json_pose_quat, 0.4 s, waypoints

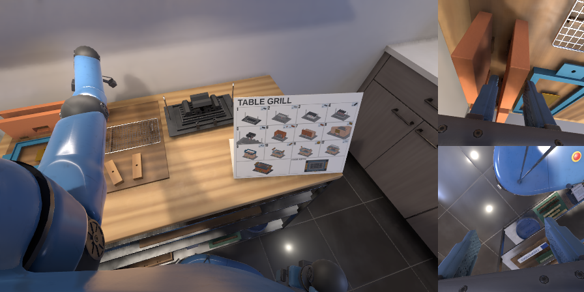R 174 -214 780, 0 0 -100, 0 100 0, 94. L 568 704 967, -24 41 -88, -87 -50 0, 38. Base. Camera 101 17 1529, 57 14 -81, 24 -97 0
{"right": {"position": [0.174, -0.214, 0.780], "rotation": [0.000, 0.001, -1.000, -0.001], "gripper": 0.094}, "left": {"position": [0.568, 0.704, 0.967], "rotation": [0.119, -0.840, 0.486, 0.210], "gripper": 0.038}, "base": [0.000, 0.000, 0.000]}

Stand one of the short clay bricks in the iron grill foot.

{"left": {"position": [0.567, 0.704, 0.968], "rotation": [0.120, -0.840, 0.486, 0.210], "gripper": 0.008}}
